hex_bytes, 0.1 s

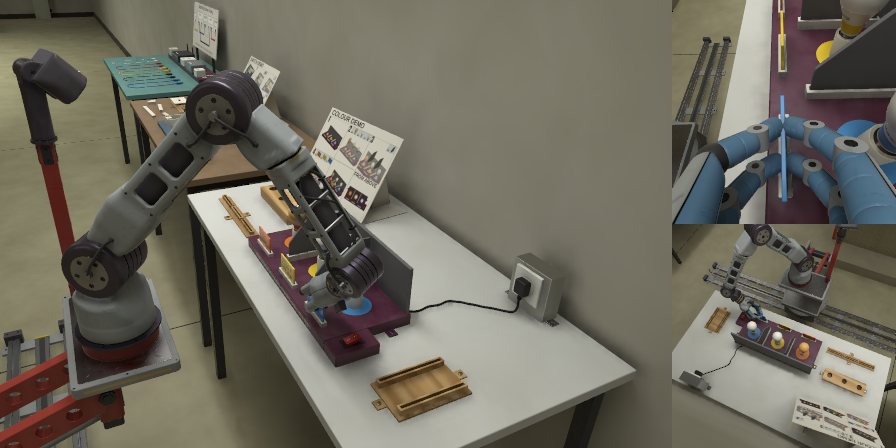R -26 722 1035, -31 70 64, 90 -1 44, 0, tips 18 -7 146, 18 6 146, -18 6 146, -18 -7 146. Camera 807, 1 46 89, 100 -2 0

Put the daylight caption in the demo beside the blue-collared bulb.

7E780681F7ED7D7812FEC800800800800800800800800800800800800
